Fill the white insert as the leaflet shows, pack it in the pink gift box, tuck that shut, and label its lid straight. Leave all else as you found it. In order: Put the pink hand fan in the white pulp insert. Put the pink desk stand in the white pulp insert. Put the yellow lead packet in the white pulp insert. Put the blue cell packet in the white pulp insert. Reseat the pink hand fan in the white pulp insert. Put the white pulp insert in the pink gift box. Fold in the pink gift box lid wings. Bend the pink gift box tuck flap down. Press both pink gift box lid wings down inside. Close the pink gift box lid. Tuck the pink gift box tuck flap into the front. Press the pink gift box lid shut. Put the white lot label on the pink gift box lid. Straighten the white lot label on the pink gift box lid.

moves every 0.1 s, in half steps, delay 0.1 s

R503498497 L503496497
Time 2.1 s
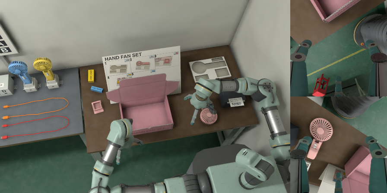C563 R567841404500600500401500483142t500418647i571541647m429541647e637793404 L475837352500600500599500517142t500582647i571459647m429459647e454799289

R501492484500484500500
R499484466500462500500
R497476448501440501500
R496470436501428501500
R497470432500424500500
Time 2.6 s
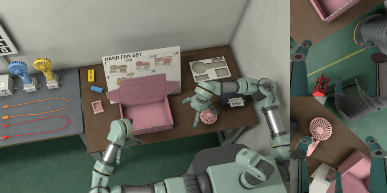C563 R566839398500600500409500458142t500418647i571541647m429541647e636789403 L475837352501600500599500517142t500582647i571459647m429459647e454799289

R497470429500422500500
R496470431500422500500
R496470431500422500500
R499474445500438500500
R500484465500460500500
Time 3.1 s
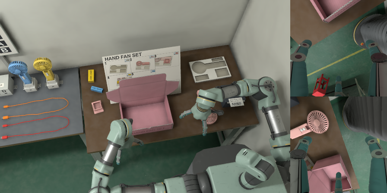C563 R565834385500600501439500421142t500418647i571541647m429541647e634784402 L475837352501600500599499517142t500582647i571459647m429459647e454799289

hold
L501498499
hold
hold
hold
hold
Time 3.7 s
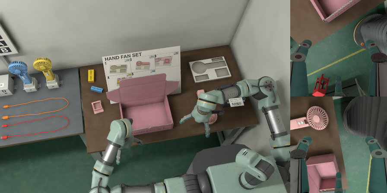C563 R565833383500600501450500414142t500418647i571541647m429541647e633782401 L475837352501600500598500517142t500582647i571459647m429459647e454799289

R504496496
hold
R506496497
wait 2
R503496497
hold
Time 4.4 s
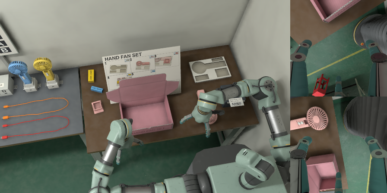C563 R566832382500600500449500414142t500418647i571541647m429541647e633782401 L475837352501600500599500517142t500582647i571459647m429459647e454799289

L503494497
R503486497e496494502 L503486497e500488500
R501470499e496478502 L503468497e500472500
R501450499e497458500 L501450496e500452500
R501438499e497444497 L501438496e500440500
R503434497e497440497 L503434497e501438501
